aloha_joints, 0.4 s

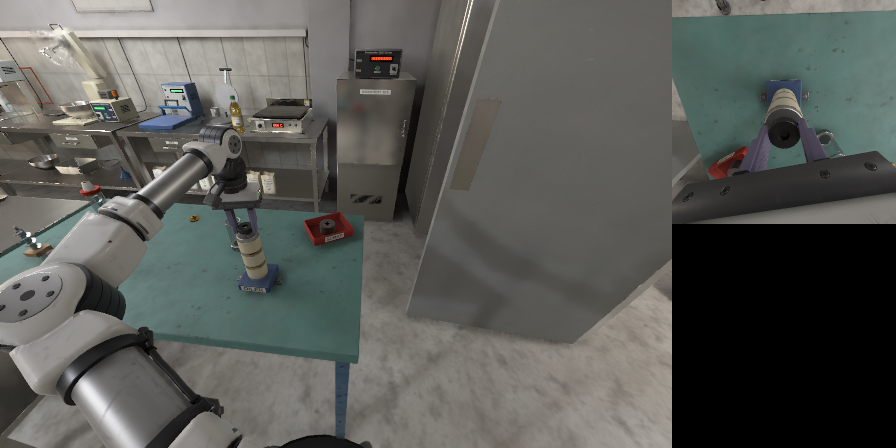R joints -57 102 80 80 79 101 157, 793 151 210, 0 0 -100, 6 100 0, 38. Torso joints 643. Base. Camera 256 -13 600, 79 -12 -60, -14 -99 0
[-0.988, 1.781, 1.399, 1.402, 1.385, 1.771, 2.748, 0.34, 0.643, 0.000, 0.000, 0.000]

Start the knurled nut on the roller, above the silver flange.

[-0.989, 1.783, 1.400, 1.402, 1.383, 1.770, 2.711, 0.46, 0.643, 0.000, 0.000, 0.000]
